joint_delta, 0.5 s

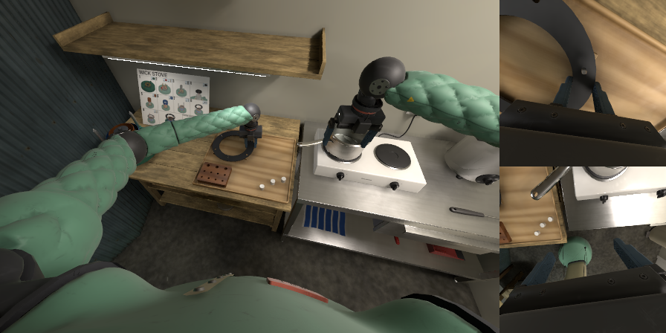R joints 71 61 -71 130 -95 98 -113, 586 -260 1124, 0 0 -100, 0 -100 0, 110. L joints 60 26 -78 82 63 -83 57, 833 62 822, 0 0 -100, 6 -100 0, 37. Torso joints 806. Base. Camera 139 4 1556, 60 6 -80, 9 -100 0

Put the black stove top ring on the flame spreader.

R500500500501500500501500 L513523514541513472508463 B500500500
